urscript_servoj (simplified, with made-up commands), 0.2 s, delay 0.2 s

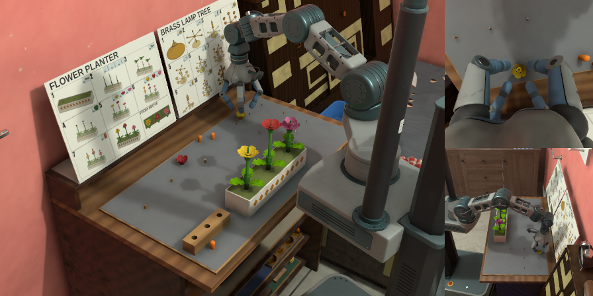R joints 43 -44 59 61 -2 67 -43, 661 -103 70, -12 1 -99, 70 71 -8, 50, tips 0 -34 157, 35 0 158, 0 35 158, -35 0 158. Torso joints 584. Camera -588 1130 1089, 61 -56 -57, -67 -74 1
servoj([0.7561, -0.7681, 1.0285, 1.0610, -0.0275, 1.1675, -0.7460])
rq_move(176)
set_thumb([0.000, -0.034, 0.157])
set_index([0.035, 0.000, 0.158])
set_middle([0.000, 0.035, 0.158])
set_ring([-0.035, 0.000, 0.158])
set_torso([0.584])

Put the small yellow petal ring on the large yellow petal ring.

servoj([0.7454, -0.7558, 1.0514, 1.0443, -0.0160, 1.1499, -0.7573])
rq_move(175)
set_middle([0.000, 0.034, 0.157])
